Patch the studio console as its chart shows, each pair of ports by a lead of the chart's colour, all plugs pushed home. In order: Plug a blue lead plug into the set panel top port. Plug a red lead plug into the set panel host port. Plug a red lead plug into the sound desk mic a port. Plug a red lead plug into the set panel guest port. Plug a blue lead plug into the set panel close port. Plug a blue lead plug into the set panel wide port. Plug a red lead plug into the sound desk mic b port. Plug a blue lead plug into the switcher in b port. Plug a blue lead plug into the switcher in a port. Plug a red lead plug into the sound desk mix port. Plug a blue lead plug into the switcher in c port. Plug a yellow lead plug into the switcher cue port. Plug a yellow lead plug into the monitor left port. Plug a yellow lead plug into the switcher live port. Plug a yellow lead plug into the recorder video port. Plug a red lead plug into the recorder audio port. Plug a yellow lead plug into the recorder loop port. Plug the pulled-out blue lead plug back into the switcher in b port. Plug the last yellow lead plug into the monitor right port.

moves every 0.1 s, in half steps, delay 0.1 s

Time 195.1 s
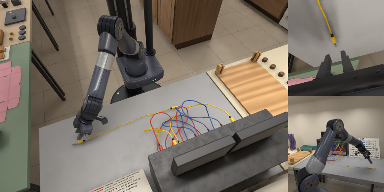C555 R402705340448582476541500409026e453613424

hold
R503500501
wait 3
R493524499500502500500
R487550496500504500500
R484558495500506500500
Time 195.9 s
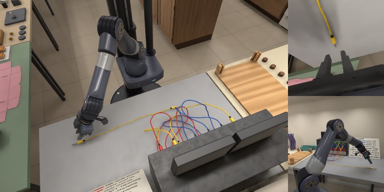C555 R401709339447582477540500408026e452615421

R487554496
R490544498500502500500
R493534499500502500500
R496520500
R497512499
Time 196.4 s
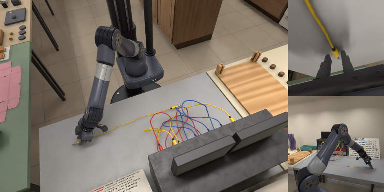C555 R398721338447582479537500407026e449621415

R498506501
hold
hold
R501500502500500500474
hold
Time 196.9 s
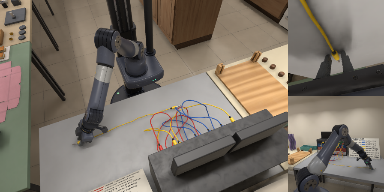C555 R398722338447582479537500407024e449621414

hold
hold
hold
hold
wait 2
R516474501500492500500
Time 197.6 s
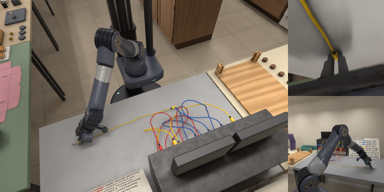C555 R398722338447582479537500407012e449621414

R534450501500482500500
R555436502500474500500
R572436501500470500500
R584436502500470500500
R593438502500468500500
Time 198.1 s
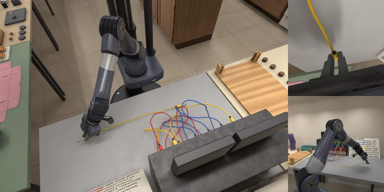C555 R414707338453582467558500418012e457611426

R595444501499468498500
R597446500499468498500
R597450500502470499500
R599450501502468499500
R601452500500468500500
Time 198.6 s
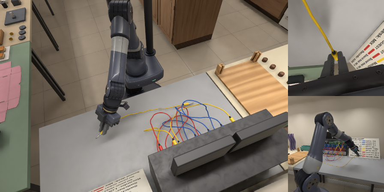C555 R441692338465582455579501439012e466603440

R598456500500470500500
R600458499499468498500
R603456500499468498500
R603460500502468499500
R602462498502468499500
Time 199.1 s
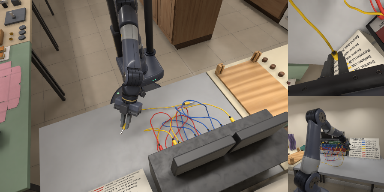C555 R469680339480582446594501465012e471600448

R601464496499470498500
R604464497499468498500
R604468497500468500500
R607470495500468500500
R606476493500468500500
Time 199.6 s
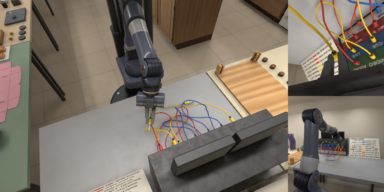C555 R498671338496582443600501494012e476600450

R606480493499468498500
R603488491501468497500
R598498486502468499500
R581512484500470500500
R561522483497472499500
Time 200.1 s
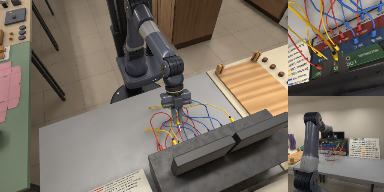C555 R523669335512582445598501521012e481602445

R536522486499480498500
R516518492499488498500
hold
R498502501500498500500
hold
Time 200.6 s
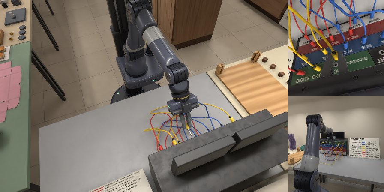C555 R530674333520582446594500534012e484605439

hold
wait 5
R491500491
R487500482
R486500480
R491498482
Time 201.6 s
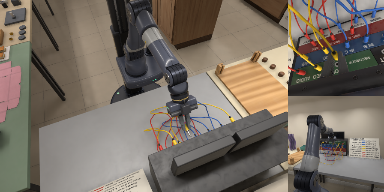C555 R529674330520582446594500535012e484605437

R496498484
R501498484
R504498482
R506498481
R505498479
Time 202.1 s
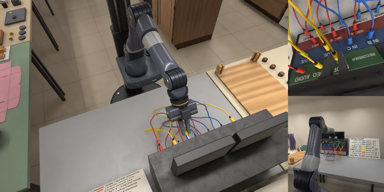C555 R529674325520582446594500535012e485608433

R507498479
R508498476
R508498476
R508498476
R505498479
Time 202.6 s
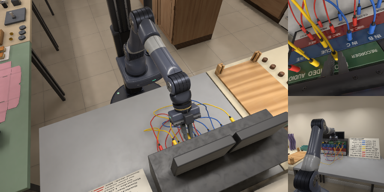C555 R531674320519583447594500535012e487611428

hold
hold
R502498495
R500498500497500499514
R498498501
